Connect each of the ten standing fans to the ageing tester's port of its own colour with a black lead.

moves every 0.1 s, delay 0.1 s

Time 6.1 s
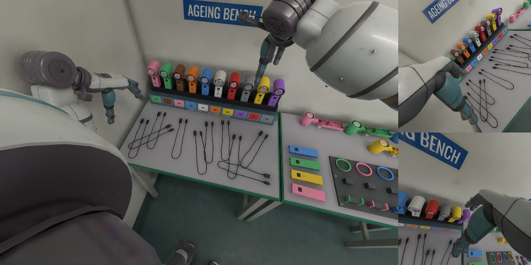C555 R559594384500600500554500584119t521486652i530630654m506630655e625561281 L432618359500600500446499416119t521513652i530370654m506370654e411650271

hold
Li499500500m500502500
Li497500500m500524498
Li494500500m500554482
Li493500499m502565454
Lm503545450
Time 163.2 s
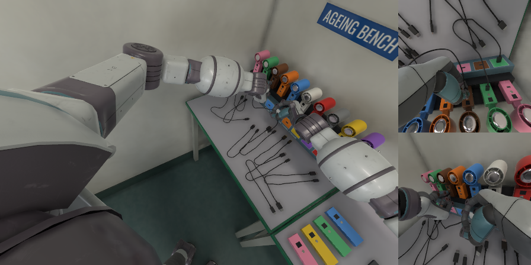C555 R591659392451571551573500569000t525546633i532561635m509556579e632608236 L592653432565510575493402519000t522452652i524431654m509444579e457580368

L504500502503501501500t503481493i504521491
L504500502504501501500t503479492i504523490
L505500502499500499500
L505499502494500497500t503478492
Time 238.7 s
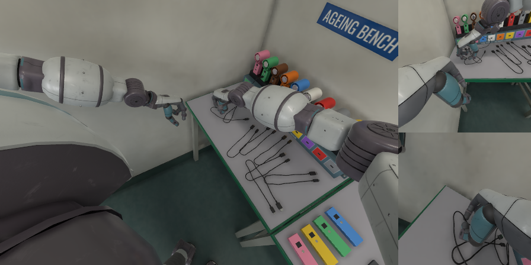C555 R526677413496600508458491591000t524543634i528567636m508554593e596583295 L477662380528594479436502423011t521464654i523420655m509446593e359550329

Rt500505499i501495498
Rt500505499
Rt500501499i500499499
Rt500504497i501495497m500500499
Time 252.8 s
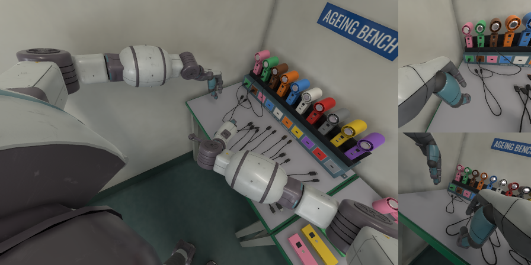C556 R533671367510588547568459561024t524528633i525589635m509555593e605620259 L524657421531594484450502413011t521464654i523420655m509446593e397576354

R533463463e540485474
R539466461e543482468
R540471462e541481465
R536478467e535483467
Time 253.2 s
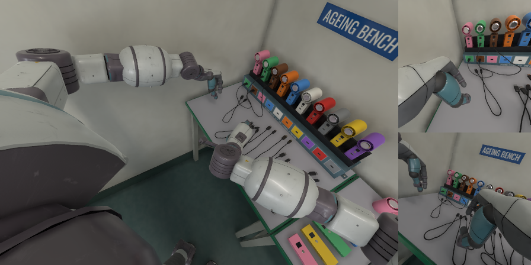C555 R546656352510588547569459561024t524528633i525589635m509555593e622613247 L524657421531594484450502413011t521464654i523420655m509446593e396576354

R530483473e528485472
R522489481e520489479
R515493488e513492486
R508497494
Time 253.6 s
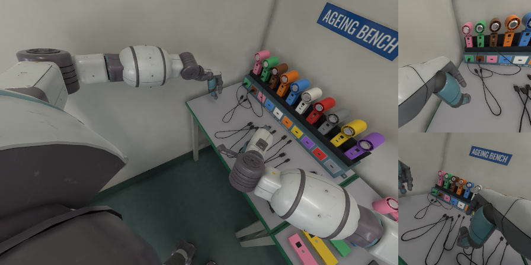C555 R557650342510588547568460561024t524528633i525589635m509555593e631608238 L524657421531594484450502413011t521464654i523420655m509446593e396576354

hold
R500500500
hold
hold
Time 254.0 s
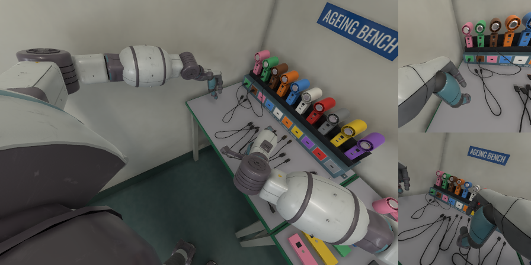C555 R558649341510588547569460561024t524528633i525589635m509555593e631608237 L524657421531594484450502413011t521464654i523420655m509446593e396576354

hold
hold
hold
R495501506498495499500t500503500i500497500 L492501493500501500500
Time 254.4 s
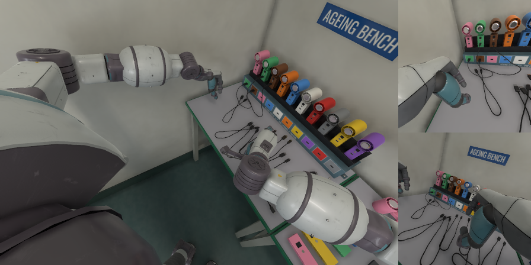C555 R558649341510588547569460561024t524528633i525589635m509555593e631608237 L524657421531594484450502413011t521464654i523420655m509446593e396576354

R490502513495489498500t500507500i500493500 L483502484500502500500
R484503520492483497500t500507500i501491500e506482516 L473503475500503500500
R480504524490479497500t500502500i501495500e506476521 L467504469500504500500
R476507529489475496500i501496500e506472527 L460506463499504500500
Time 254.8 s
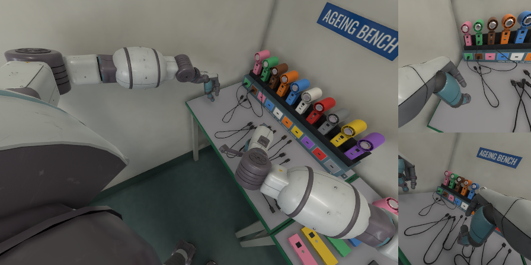C555 R553651347506591541556463574013t524534633i526581635m509555593e633602243 L517658414530594484448502415011t521464654i523420655m509446593e386572349

R474509533487472496500t499500500i500498500e503470531 L457506460499505500500
R473514534486470496500t500502500e500469535 L455506458499505500500
R472516535486470496500t500504500e495467538 L456505458499505500500
R473525532487472497500t500501499i500498499m500500499e490471540 L456506458499505500500
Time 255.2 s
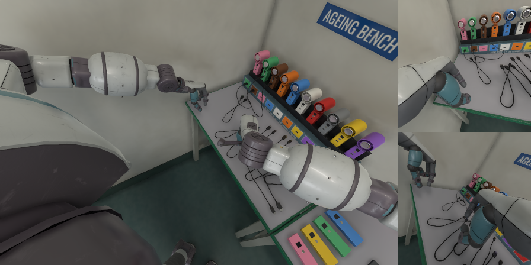C555 R543656359500597525520476595012t524535633i526579635m509555593e632590258 L500659397529594482442502418011t521464654i523420655m509446593e371563340

R475530530488474497500t500501500i500500501m500499500e485476540 L458505460499505499500
R482534522491481498500i500500501m500499500e484488530 L463506465499504500500
R489530515495488499500t500504499i500497499m500500498e486497519 L471504472499504500500
R495524506497494500500t500501500i500500499m500501500 L480502480
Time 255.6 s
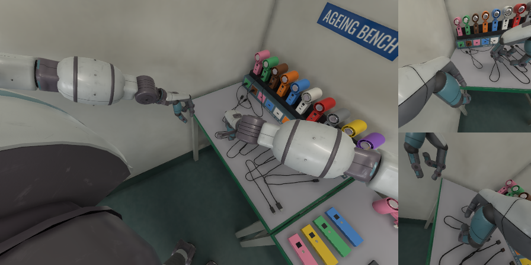C556 R534668369500600510489490599009t524536633i526579636m509554593e626584270 L484662382528594480438502422011t521464654i523420655m509446593e361553331

R498517502499497501500i500501500 L486502486499502500500
R500509500m500500501 L494501492
hold
hold
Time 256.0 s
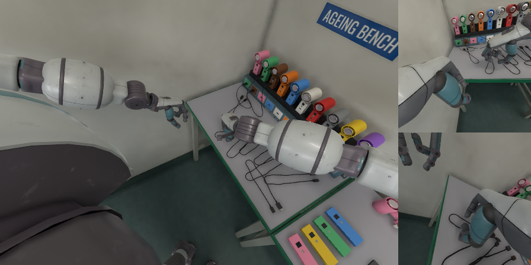C555 R532674370499600508485491598009t524537633i526579635m509555593e624586271 L479662377528594479436502423011t521464654i523420655m509446593e359550329

L500500501
hold
R500500500
R500503500
